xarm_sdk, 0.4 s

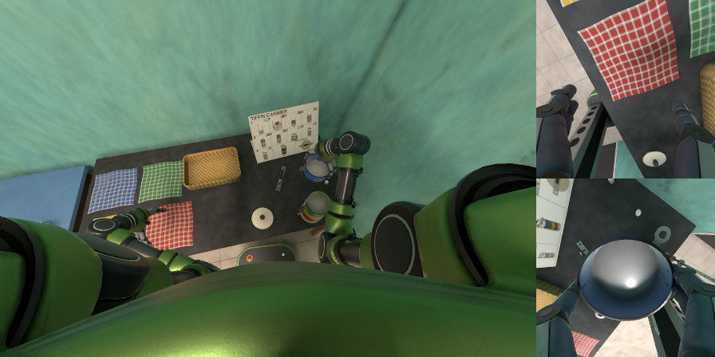R 466 -271 308, 0 0 -100, -75 -66 0, 112, tips 0 -65 146, 12 64 147, -12 64 147. L 298 471 204, 0 0 -100, 94 -35 0, 126, tips 0 75 145, 12 -74 147, -12 -74 147. Base. Camera 94 -6 1002, 43 -5 -90, -11 -99 0
right.set_servo_cartesian([465.5, -271.5, 308.2, 179.9, -0.2, -48.6])
right.set_gripper_position(753)
right.move_thumb(0.0, -65.1, 145.9)
right.move_index(11.5, 63.8, 147.1)
right.move_middle(-11.5, 63.9, 146.8)
left.set_servo_cartesian([298.5, 471.2, 203.9, 180.0, 0.0, 69.8])
left.set_gripper_position(850)
left.move_thumb(0.0, 75.2, 145.4)
left.move_index(11.5, -74.1, 146.5)
left.move_middle(-11.5, -74.1, 146.5)
base.move(0.0, 0.0, 0.0)

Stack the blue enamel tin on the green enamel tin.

right.set_servo_cartesian([392.1, -274.0, 309.2, 179.7, 0.0, -48.5])
right.set_gripper_position(656)
right.move_thumb(0.0, -42.5, 148.8)
right.move_index(11.5, 44.1, 149.2)
right.move_middle(-11.5, 42.1, 148.9)
left.set_servo_cartesian([298.1, 471.3, 204.1, 180.0, 0.0, 69.8])
base.move(0.0, 0.1, 0.0)
